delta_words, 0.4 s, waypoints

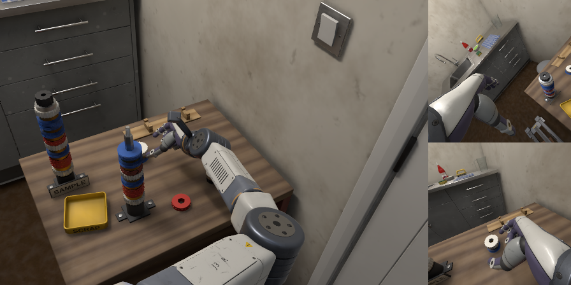R -106 734 765, -74 66 9, 12 -1 99, 41, tips 15 8 125, 15 86 126, 6 43 74, -10 40 65, -22 39 59. L -456 411 606, 0 100 0, 25 0 -97, 96, tips 15 12 123, 21 -106 124, 4 -106 125, -13 -107 122, -28 -104 102. Base. Camera 828, 5 68 73, 100 -7 0

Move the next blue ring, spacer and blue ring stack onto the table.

R right 36 up 87 near 101 ccw 19 open 1t500499500i500501500m500500500r500500501l500500500 L right 0 B500500500
